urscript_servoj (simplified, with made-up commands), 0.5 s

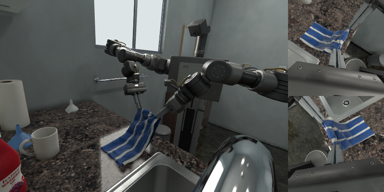R joints 117 50 -117 122 -42 3 -74, 521 -195 143, 30 49 -82, 85 -52 0, 3. L joints 90 14 -80 90 -60 5 -97, 554 -76 142, 6 -64 -76, -100 -9 0, 2. Torso joints 743. Camera 1088 99 396, -86 -41 -29, -45 89 7
right: servoj([2.0353, 0.8662, -2.0378, 2.1274, -0.7250, 0.0529, -1.2997])
right: rq_move(248)
left: servoj([1.5650, 0.2452, -1.4017, 1.5780, -1.0392, 0.0891, -1.6869])
left: rq_move(249)
set_torso([0.743])

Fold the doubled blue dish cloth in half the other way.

right: servoj([2.0549, 0.8803, -2.0177, 2.2433, -0.7479, -0.0006, -1.2151])
right: rq_move(255)
left: servoj([1.5583, 0.2894, -1.3764, 1.7278, -1.0560, 0.0395, -1.5933])
left: rq_move(255)
